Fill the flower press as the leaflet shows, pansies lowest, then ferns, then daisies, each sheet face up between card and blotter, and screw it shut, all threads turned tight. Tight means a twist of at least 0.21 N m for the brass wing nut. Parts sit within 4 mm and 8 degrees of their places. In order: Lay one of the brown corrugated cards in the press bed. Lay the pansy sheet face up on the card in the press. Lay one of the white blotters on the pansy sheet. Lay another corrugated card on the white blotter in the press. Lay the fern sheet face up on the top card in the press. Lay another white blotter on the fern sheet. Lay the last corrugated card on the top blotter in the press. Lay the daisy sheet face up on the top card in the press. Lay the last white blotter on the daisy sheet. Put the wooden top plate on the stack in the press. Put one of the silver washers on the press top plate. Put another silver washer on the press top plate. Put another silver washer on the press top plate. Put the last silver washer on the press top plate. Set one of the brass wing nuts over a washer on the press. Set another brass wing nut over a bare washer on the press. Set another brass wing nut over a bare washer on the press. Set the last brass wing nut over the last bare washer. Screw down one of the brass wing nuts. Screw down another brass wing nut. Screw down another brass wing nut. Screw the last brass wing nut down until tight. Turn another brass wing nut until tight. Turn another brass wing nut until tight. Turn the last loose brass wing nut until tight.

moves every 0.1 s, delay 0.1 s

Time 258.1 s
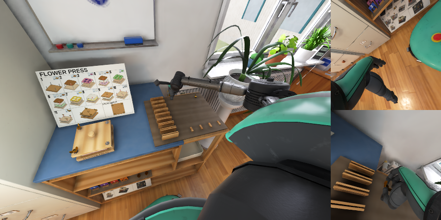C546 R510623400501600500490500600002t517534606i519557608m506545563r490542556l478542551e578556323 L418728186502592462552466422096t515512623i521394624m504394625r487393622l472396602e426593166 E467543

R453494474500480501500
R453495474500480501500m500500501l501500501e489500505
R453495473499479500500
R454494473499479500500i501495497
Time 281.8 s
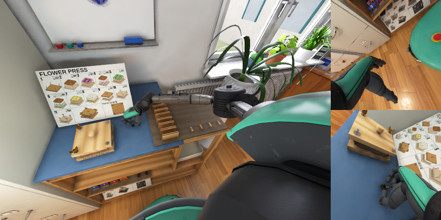C546 R456639356500600500401500512014t517526606i517567608m507543574r490540566l479539560e556565327 L418728186502592461552466422096t515512623i521394624m504394625r487393622l472396602e426593166 E467543

R499505500
R500505500
R500505500
R500506500
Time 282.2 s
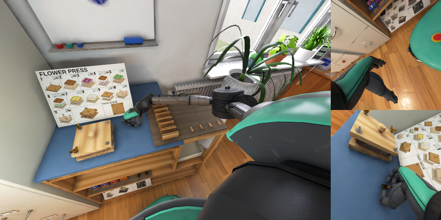C546 R456641356500600500401500511014t517526606i517567608m507543574r490540566l479539560e555566326 L418728186502592461552466422096t515512623i521394624m504394625r487393622l472396602e426593166 E467543

R501506500
R501499499
Rm499501501
hold
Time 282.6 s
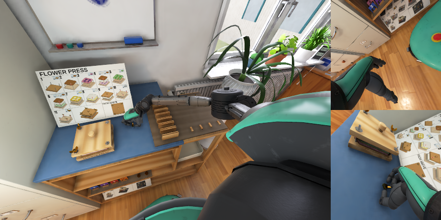C546 R456642356500600500401500511014t517526606i517567607m507543574r490540566l479539560e554567326 L418728186502592462552466422096t515512623i521394624m504394625r487393622l472396602e426593166 E467543

hold
hold
hold
R501500500t500505500i501495500
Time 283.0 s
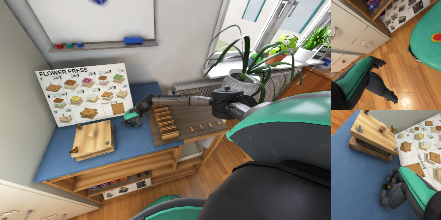C546 R456642356500600500401500511015t517526606i517567608m506544574r490540566l479539560e555567326 L418728186502592461552466422096t515512623i521394624m504394625r487393622l472396602e426593166 E467543

R502500499
hold
R501500499t500502500i500495500
Ri500495500
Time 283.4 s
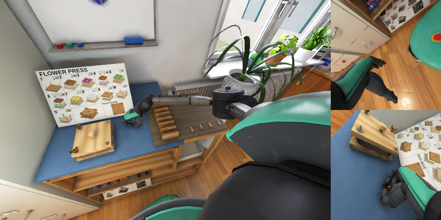C546 R457642356500600500401500511008t517531606i518563608m506544574r490540566l479539560e555567326 L418728186502592461552466422096t515512623i521394624m504394625r487393622l472396602e426593166 E467543

Rt500502500i500495500
Rt500503500i501495500
Rt500504500i501495500
Rt500500499i500498499
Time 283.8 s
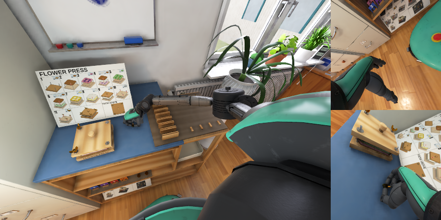C546 R457642355500600500401500511004t517533607i518559608m506544574r490540566l479539560e555567326 L418728186502592461552466422096t515512623i521394624m504394625r487393622l472396602e426593166 E467543

Rt501503497i501496497m501500498r500500499l500500498
Rt501507495i501493495m501500497r500500497
Rt501509495i501492495m500500497l501500497
Rt501509496i502491495m500500497r500500497
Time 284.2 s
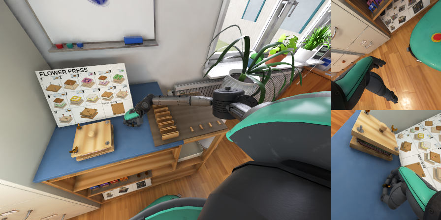C546 R457642355500600500401500511002t518534606i519557608m506544572r490540565l479539558e555567326 L418728186502592461552466422096t515512623i521394624m504394625r487393622l472396602e426593166 E467543

R500498500m500500497r500500497l501500497
R500494500m500500497
R500487500m500500497r500500497l500500498
R499478500m500500497r500500497l500500498
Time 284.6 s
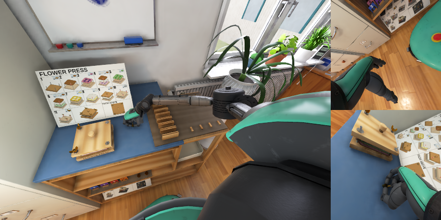C546 R457641355500600500401500511002t518534606i520557608m506544569r490540561l480539555e556566326 L418728186502592461552466422096t515512623i521394624m504394625r487393622l472396602e426593166 E467543

R493469500
R481463498499501501500m500500497r500501498l500501498
R467462495499502501500
R457466494500503500500
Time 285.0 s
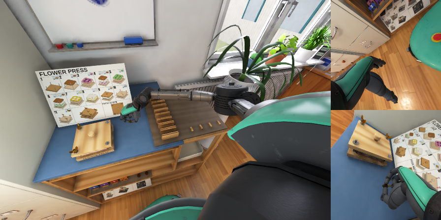C546 R453630355499600500401499511002t518534606i521557608m506544565r491540558l479540553e555563328 L418728186502592461552466422096t515512623i521394624m504394625r487393622l472396602e426593166 E467543

R452470494500504500500m500501498r499501499l500501499
R451473493500504500500e457490502
R457483494500504500500e461493499
R469502495r500501499l500501499e469499496
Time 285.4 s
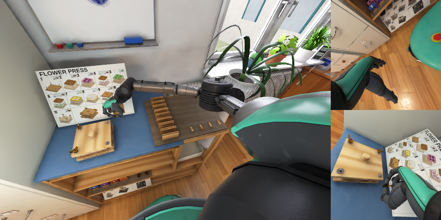C546 R435617352499600499401499516002t518534606i521557608m506545563r490542557l479541552e541560329 L418728186502592461552466422096t515512623i521394624m504394625r487393622l472396602e426593166 E467543

R483515497
R493510499
hold
hold
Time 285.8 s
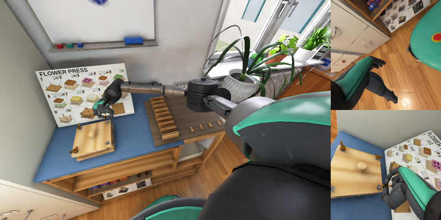C546 R426619351500600499402500518002t518534606i521557608m506545562r490542556l478542551e532560328 L418728186502592461552466422096t515512623i521394624m504394625r487393622l472396602e426593166 E467543

hold
hold
hold
R500501500501501501500
Rt502508496r500501500
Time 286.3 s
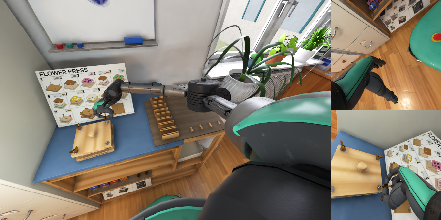C546 R426619351499600500402500518002t518534606i521557608m506545562r490542556l478542551e532560328 L418728186502592461552466422096t515512623i521394624m504394625r487393622l472396602e426593166 E467543

R500501499501500502500
R500500499501500502500
R500501498502500502500
R500500499502500502500
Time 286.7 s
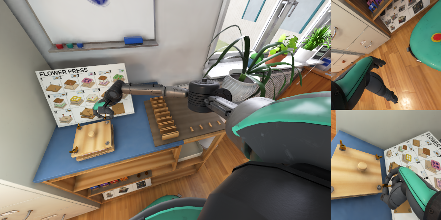C546 R426620351497600501402497519002t518534606i521557608m506545562r490543556l478542551e533561328 L418728186502592461552466422096t515512623i521394624m504394625r487393622l472396602e426593166 E467543

R500500499501500502500
R500500499501500502500
R500501499501500502500
R500501499502500502500
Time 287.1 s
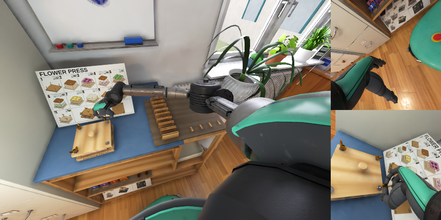C546 R426620350494600503402494519002t518534606i521557608m506545562r490543556l478542551e534562328 L418728186502592461552466422096t515512623i521394624m504394625r487393622l472396602e426593166 E467543

R500501499502500502500
hold
R500501499501500502500
R500500499501500502500
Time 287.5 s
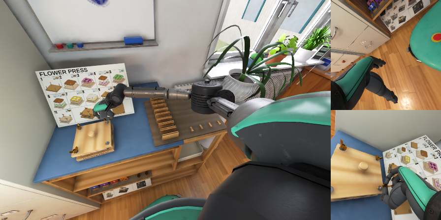C546 R426621350492600505402491519002t518534606i521557608m506545562r490543556l478542551e536562328 L418728186502592461552466422096t515512623i521394624m504394625r487393622l472396602e426593166 E467543

R500501499501500502500
R500501500501500502500
R500503500
R500504500
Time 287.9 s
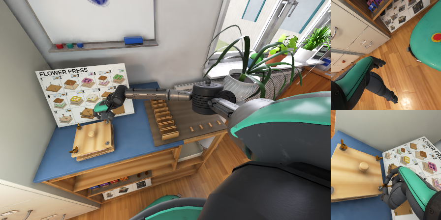C546 R426621350489599507402488519002t518534606i521557608m506545562r490543556l478542551e537563328 L418728186502592461552466422096t515512623i521394624m504394625r487393622l472396602e426593166 E467543

R500505499
R500506499t503508496i500490495
R500506500501500500500
R500506500
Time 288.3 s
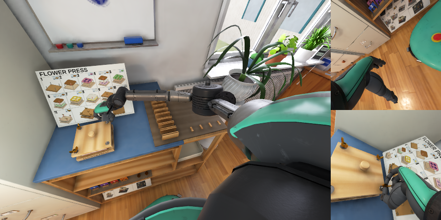C546 R426623350489599507403488518002t519534606i520557608m506545562r490543556l478542551e537564327 L418728186502592461552466422096t515512623i521394624m504394625r487393622l472396602e426593166 E467543

R500505500
R500500500
hold
hold
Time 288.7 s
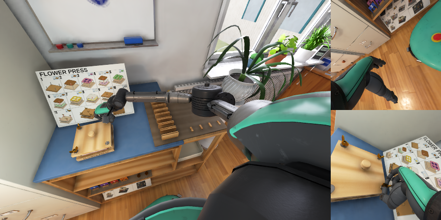C546 R425624350489599508403487518002t520534606i520557608m506545562r490543556l478542551e536565327 L418728186502592462552466422096t515512623i521394624m504394625r487393622l472396602e426593166 E467543

hold
hold
hold
hold
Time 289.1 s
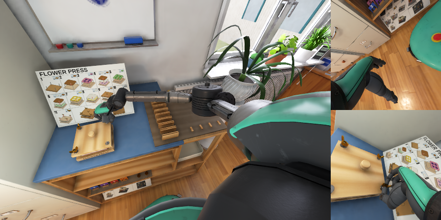C546 R426624350489599508403487518002t521534606i520557608m506545562r490543556l478542551e537564327 L418728186502592461552466422096t515512623i521394624m504394625r487393622l472396602e426593166 E467543

hold
R500500501
Rt500508497i501491495
hold
R499501499
hold
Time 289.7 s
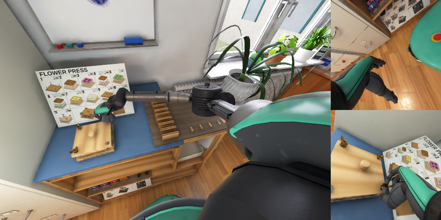C546 R425624350489599508403487518002t520534606i520557608m506545562r490543556l478542551e537564327 L418728186502592461552466422096t515512623i521394624m504394625r487393622l472396602e426593166 E467543

R500501499
R501501499
hold
R501501500
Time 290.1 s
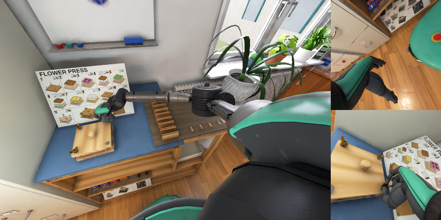C546 R425624350489599508403487518002t520534606i520557608m506545562r490543556l478542551e536565327 L418728186502592461552466422096t515512623i521394624m504394625r487393622l472396602e426593166 E467543

hold
hold
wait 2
R500500500
R500503500
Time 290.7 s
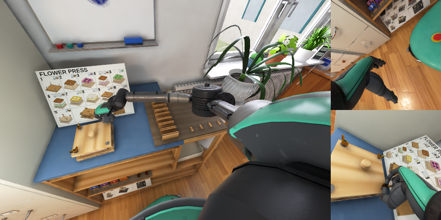C546 R426625350489599508403487518002t520534606i520557608m506545562r490543556l478542551e537565327 L418728186502592461552466422096t515512623i521394624m504394625r487393622l472396602e426593166 E467543

R500505500499499500500
R500505500
R500504500
hold
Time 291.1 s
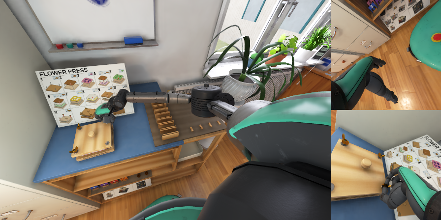C546 R425626350488599507402487518002t520534606i520557608m506545562r490543556l478542551e536565327 L418728186502592462552466422096t515512623i521394624m504394625r487393622l472396602e426593166 E467543

hold
R500500500
hold
hold
hold
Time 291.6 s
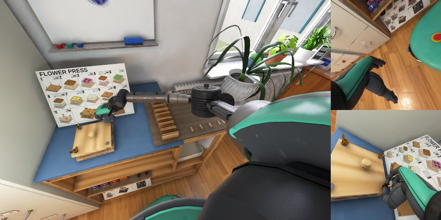C546 R425626350489599507402488518002t520534606i519557608m506545562r490543556l478542551e536565327 L418728186502592462552466422096t515512623i521394624m504394625r487393622l472396602e426593166 E467543

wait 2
Rt500505498i500494497
R500500500t500501500i500499500
Rt500499500i500501500
R500500500t500498500i500501500
Rt500497501i500502500
Rt500497501i500502500
Rt499493500i499509499m500499503r500499502l500499502
Rm500498507r500497504l500499503
Rt498497500m500499508r500498507l501498506
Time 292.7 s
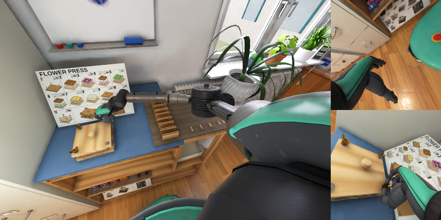C546 R426626350489599507402488518009t519529607i519561608m506545563r490543556l478542551e536565327 L418728186502592461552466422096t515512623i521394624m504394625r487393622l472396602e426593166 E467543

Ri499502500m500499507r500500504l500499504
R500497500m500500505r500500503l500500503
R500491500m500500502r500500502l500500502
R501483501500501500500m500501502
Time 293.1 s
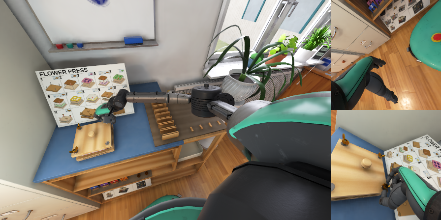C546 R426626350489599507402488518014t518526607i518567607m506543572r490541562l478540557e536565327 L418728186502592461552466422096t515512623i521394624m504394625r487393622l472396602e426593166 E467543

R504472502500502500500r500500502
R512471507500506500500m500500501r500500502l500500501
R526480514499512500500
R539493520499517500500
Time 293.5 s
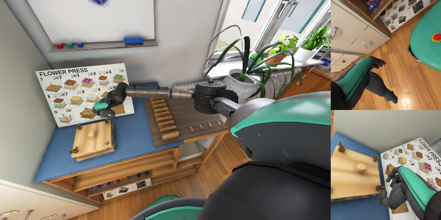C546 R428616351489599507403488521015t517526607i518568607m506544574r490541565l478540558e540562329 L418728186502592462552466422096t515512623i521394624m504394625r487393622l472396602e426593166 E467543

R544501522499519500500l501499501
R544504523499520500500
R543504523498520500500e531497498
R543504522498520500500
